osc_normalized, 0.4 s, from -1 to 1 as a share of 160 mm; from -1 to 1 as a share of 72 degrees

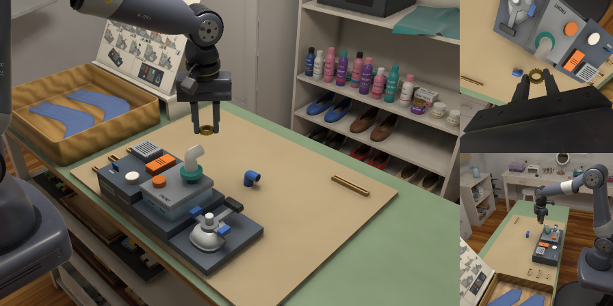R 484 -150 216, 0 0 -100, -73 68 0, 31. Base. Camera -69 -800 716, 58 60 -56, 71 -70 -2

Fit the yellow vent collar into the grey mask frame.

[-0.404, -0.454, -0.097, 0.000, 0.000, 0.000, 0.53, 0.000, 0.000, 0.000]
